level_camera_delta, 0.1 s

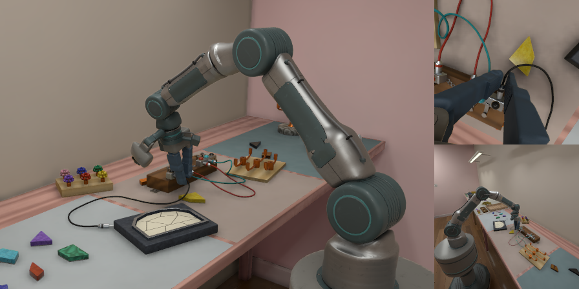R -84 556 1457, 22 96 16, -55 26 -79, 9. Base. Camera 604, 1 29 96, 100 -3 0

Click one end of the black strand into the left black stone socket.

R496500503501499502491 B500500500
